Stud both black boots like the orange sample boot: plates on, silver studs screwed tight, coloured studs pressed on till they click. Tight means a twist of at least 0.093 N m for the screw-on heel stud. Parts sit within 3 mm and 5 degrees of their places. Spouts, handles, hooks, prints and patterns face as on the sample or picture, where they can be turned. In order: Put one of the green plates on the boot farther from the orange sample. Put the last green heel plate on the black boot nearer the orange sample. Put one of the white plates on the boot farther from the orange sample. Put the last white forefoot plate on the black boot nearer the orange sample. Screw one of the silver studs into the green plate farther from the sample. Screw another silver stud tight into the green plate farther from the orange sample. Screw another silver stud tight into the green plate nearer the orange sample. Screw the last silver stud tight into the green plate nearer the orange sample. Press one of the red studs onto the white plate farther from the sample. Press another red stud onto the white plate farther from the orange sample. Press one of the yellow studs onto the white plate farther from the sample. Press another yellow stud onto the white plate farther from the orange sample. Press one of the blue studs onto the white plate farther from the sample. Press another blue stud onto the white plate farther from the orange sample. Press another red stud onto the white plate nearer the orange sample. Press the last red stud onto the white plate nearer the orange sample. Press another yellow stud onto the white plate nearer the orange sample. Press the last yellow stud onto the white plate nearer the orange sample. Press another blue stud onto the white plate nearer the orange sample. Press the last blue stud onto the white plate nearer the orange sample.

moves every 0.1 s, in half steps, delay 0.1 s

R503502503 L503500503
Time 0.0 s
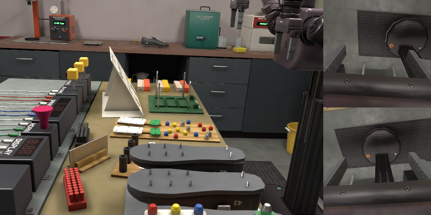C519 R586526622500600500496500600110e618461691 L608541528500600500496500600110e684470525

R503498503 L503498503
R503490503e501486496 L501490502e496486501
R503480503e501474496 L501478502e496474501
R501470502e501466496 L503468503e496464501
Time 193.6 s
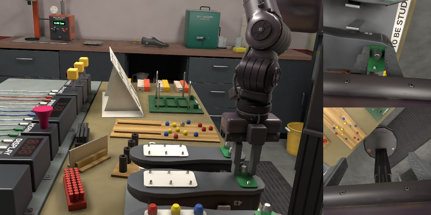C519 R557478591500600500559500581110e628412628 L547586400500600500598500521027e545456447

L504500501500392500500
L504500499500392500500
L504502499500392500500
L504502501500392500500
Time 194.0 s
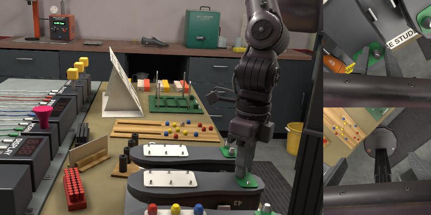C519 R556478591500600500559500581110e628412628 L547586400500600500550500587027e548454446

L504502501499394502500
L504500499499394502500e510504492
L504500501502400501500
L506502502502438501500
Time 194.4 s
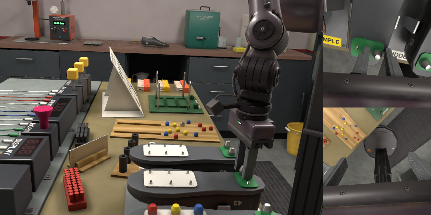C519 R557478591500600500559500581110e628413628 L547586400500600499470500595027e552452444

L504502501500480500500
hold
L504500499500500500473
hold
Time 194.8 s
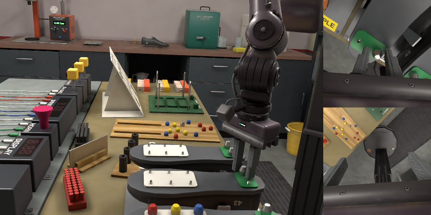C519 R556478591500600500559500581110e628413628 L548587400500600500444500583027e554451443

hold
hold
hold
hold
hold
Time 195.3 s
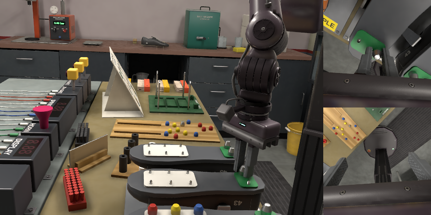C519 R557478591500600500559500581110e628413628 L547586401500600500444500583017e554451443

hold
L504502499500548500500
L504502499500594500500
L504502499498606499500
L504502499498608499500
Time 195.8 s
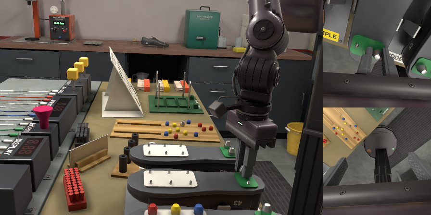C519 R557478591500600500559500581110e628413628 L547586401500600500477500597017e552452444

L504502499500608500500
L504502499500602500500
L504502499500578500500
L504502499500552500500
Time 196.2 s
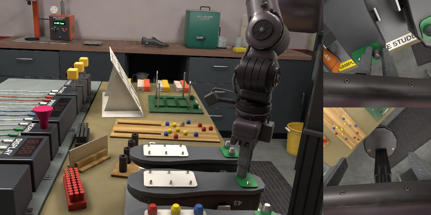C519 R556478591500600500559500581110e628413628 L547586401500600500555500584017e548454446

L504502499500538500500
L504502499500536500500
L504502499500536500500
L504502499499540502500
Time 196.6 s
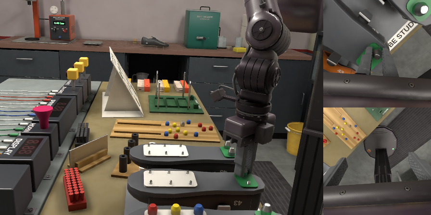C519 R557478591500600500559500581110e628412628 L548587401500600500580500560017e546455447

L504502499499566502500
L504502499498594499500
L504502499498606499500
L504502499500608500500
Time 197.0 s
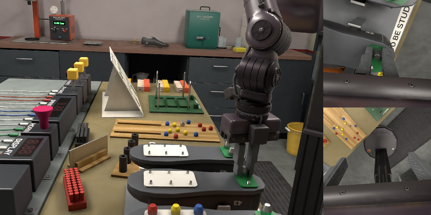C519 R557478591500600500559500581110e628412628 L548587401500600500599500513017e544456448

L504502499500608500500
L504502499500608500500
L504502499500608500500
L504502499500608500500
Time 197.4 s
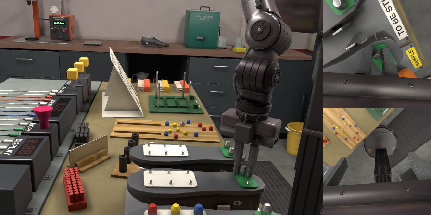C519 R556478591500600500559500581110e628412628 L548587401500600500576500435017e542458449

L504502499500608500500
L504502499500608500500
L504502499500608500500
L504502499500608500500
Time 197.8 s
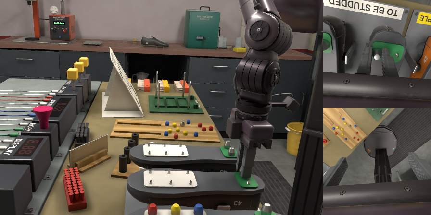C519 R557478591500600500559500581110e628412628 L548587401500600500503500400017e540460450

L504502501500610500500
L504502501500604500500
L504502501500576500500
L504502501500550500500
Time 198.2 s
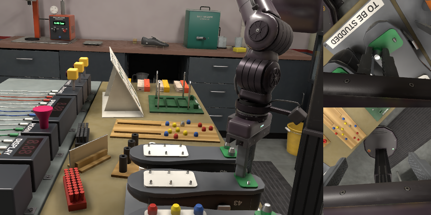C519 R557478591500600500559500581110e628412628 L548587401500600500429500430017e538462452

L504502501500538500500
L504502499500536500500
L504502499500536500500
L504502499500540500500
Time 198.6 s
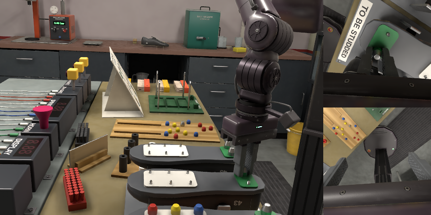C519 R557478591500600500559500581110e628412628 L548587401500600500410500457017e537463452

L504502501500566500500
L504502501500594500500
L504502501500606500500
L504502501500600500500
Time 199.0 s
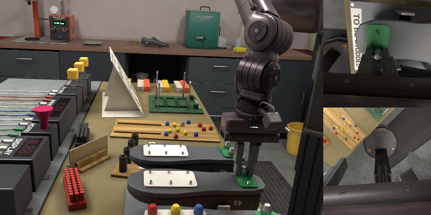C519 R557478591500600500559500581110e628412628 L548587401500600500400500507017e536464453

L504502501500562500500
L504502501500522500500
hold
L504500501500496500500
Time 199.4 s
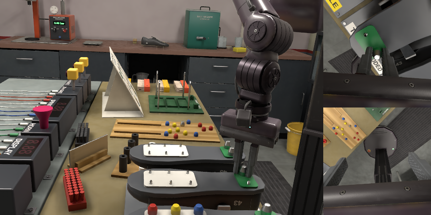C519 R556478591500600500559500581110e628412628 L547587400500600500415500552017e536465453

hold
hold
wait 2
L504500501500500500510
L504500501499492502500
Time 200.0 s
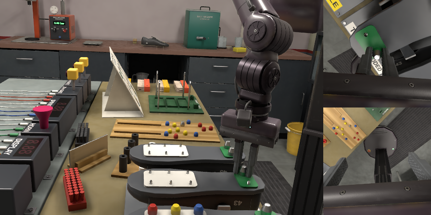C519 R557478591500600500559500581110e628413628 L547587400500600500414500551017e536465453

L504500501499456502500
L504500501500418500500
L504498501502402501500
L504500501502398501500
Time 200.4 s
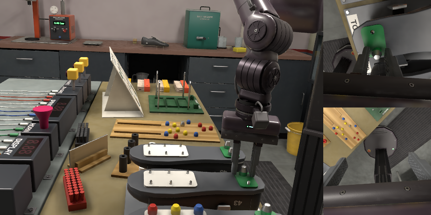C519 R557478591500600500559500581110e628413628 L547586401500600500401500511027e536464453

L504502501500398500500
L506500502500400500500
L506500502500400500500
L504500501500398500500
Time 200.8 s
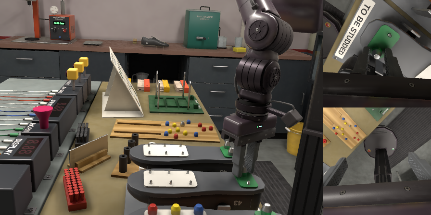C519 R556478591500600500559500581110e628413628 L548586401500600500422500438027e538462452

L504500499500398500500
L504500499499400502500
L504502501499400502500
L504502501500398500500
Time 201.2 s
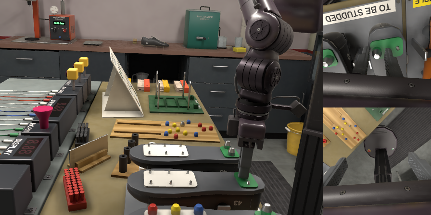C519 R556478591500600500559500581110e628413628 L548586400499600500489500401027e539460451

L504500501500398500500
L504500501500400500500
L504500501500400500500
L504500499500400500500
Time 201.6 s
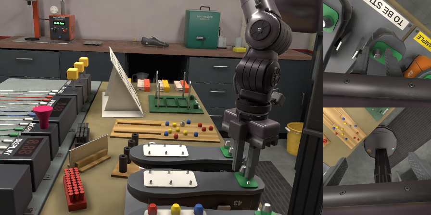C519 R557478591500600500559500581110e628413628 L547586401500600500562500422027e541458449

L504502501502400501500
L504502501500398500500
L506502502500398500500
L506500502500398500500
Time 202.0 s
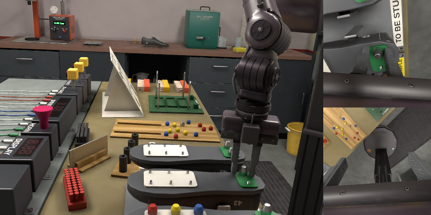C519 R557478591500600500559500581110e628413628 L547586400500600500599500489027e544456448

L504500501500400500500
L504500499500406500500
L504502499500442500500
hold
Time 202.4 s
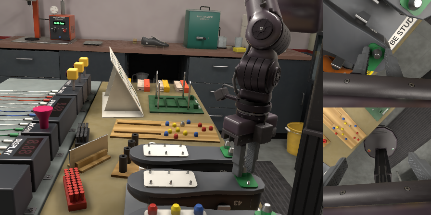C519 R557478591500600500559500581110e628413628 L548586401500600500582500557027e547454446

hold
L504500501500500500474
hold
hold
hold
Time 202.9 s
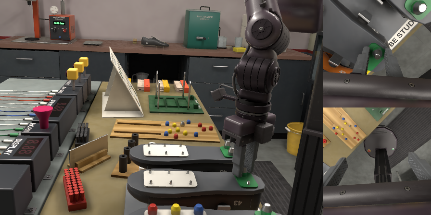C519 R556478591500600500559500581110e628413628 L547586401500600500580500560020e547454446

L504502499
hold
hold
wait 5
L504504499499548502500
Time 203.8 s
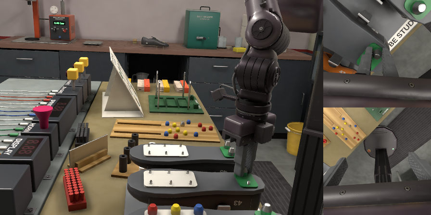C519 R557478591500600500559500581110e628412628 L547586401500600500580500559017e547454446

L504504499499592502500
L504504499500590500500
L504500501500500500500
hold
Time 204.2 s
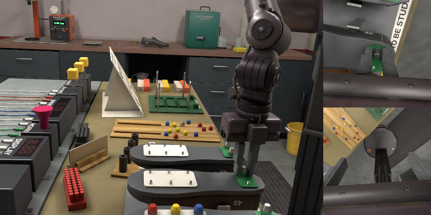C519 R556478591500600500559500581110e628412628 L548586400500600500599500515017e545456447

hold
L504500501
hold
hold
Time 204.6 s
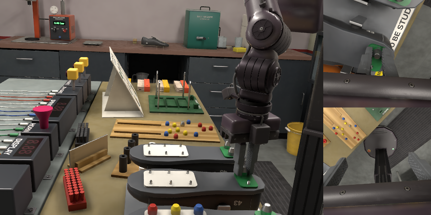C519 R557478591500600500559500581110e628413628 L548586400500600500596500529017e546455447

L504500501499518502500
L504500501499548502500
L504500501500548500500
hold
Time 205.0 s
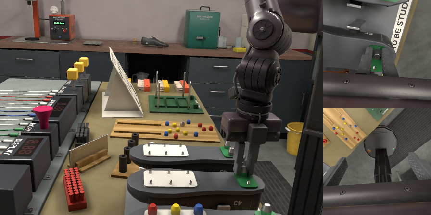C519 R557478591500600500559500581110e628413628 L548586401499600500600501508016e545455447

L504500501500506500500
hold
L504500501500500500511
hold
hold
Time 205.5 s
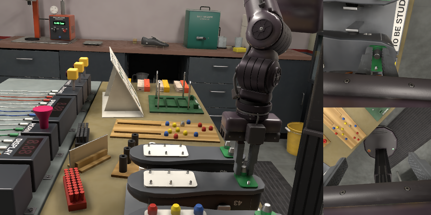C519 R557478591500600500559500581110e628413628 L548586401500600500600500503016e545456448

hold
hold
L504494499
L504480499
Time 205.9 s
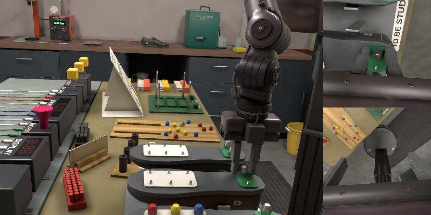C519 R556478591500600500559500581110e628413628 L547586401500600500600500503027e545455448

L505464503500498500500
L503450511500492500500
L500444533500484500500
L499448560500480500500
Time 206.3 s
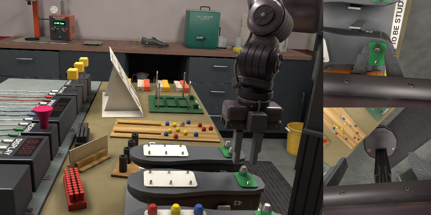C519 R556478591500600500559500581110e628413628 L547578401500600500600500506027e545449450

L495464583500478500500
L491484599500476500500
L491500603502476501500
L491510603502478501500
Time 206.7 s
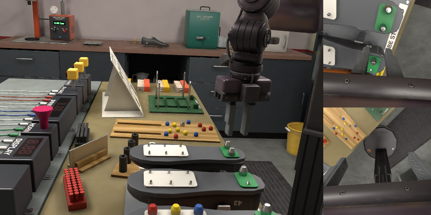C519 R557478591500600500559500581110e628413628 L545570419500600499597501523027e546434459

L491518603500478500500
L491520603500478500500e491498510
L491522605502476501500e491506504
L491526603500476500500
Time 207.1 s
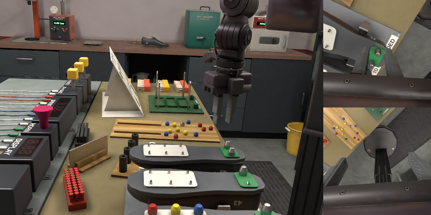C519 R557477591500600500559500581110e628412628 L542573442499600500592501540027e546430463

L491528603500478500500
L490528601502478501500
L490530601502476501500
L492532601500476500500
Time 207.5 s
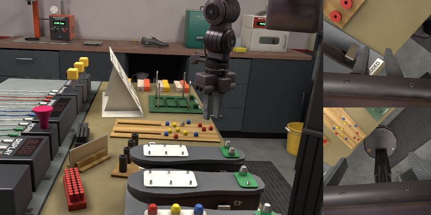C519 R557478591500600500559500581110e628412628 L538579465499600500583501556027e545433461

L492532599500478500500
L491534599500478500500
L490534601500476500500
L491534599500476500500
